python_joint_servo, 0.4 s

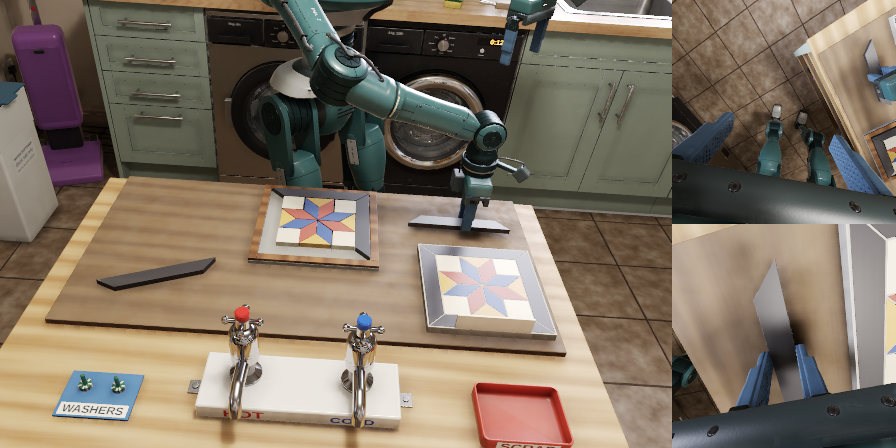R joints 67 20 -93 68 -107 72 9, 515 -103 838, 0 0 -100, 68 -73 0, 28. L joints 98 42 -89 111 98 -94 69, 416 148 1110, 0 0 -100, 0 -100 0, 110. Torso joints 488. Base. Camera 981 -984 1546, -54 57 -61, 69 72 5
right.servo_j([1.166, 0.341, -1.628, 1.189, -1.870, 1.258, 0.158])
right.gripper.move(0.028)
left.servo_j([1.704, 0.732, -1.552, 1.936, 1.702, -1.636, 1.209])
left.gripper.move(0.110)
torso.move(0.488)
base.move(0.000, 0.000, 0.000)

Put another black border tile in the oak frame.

right.servo_j([1.190, 0.532, -1.624, 1.412, -1.870, 1.283, 0.183])
right.gripper.move(0.024)
left.servo_j([1.704, 0.732, -1.552, 1.937, 1.702, -1.636, 1.210])
